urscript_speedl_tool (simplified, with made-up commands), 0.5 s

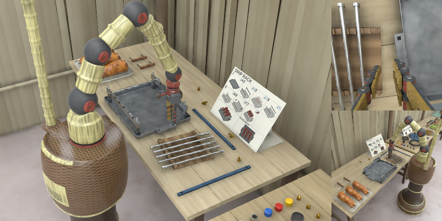R 34 1347 1801, -1 100 0, -39 -1 92, 27. Base. Camera 1462, 0 58 81, 100 0 0

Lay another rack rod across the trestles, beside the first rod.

speedl(in_tool([-0.024, -0.137, 0.078, 0.00, 0.00, 0.04]), a=5)
rq_move(203)
set_base([0.000, 0.000, 0.000])
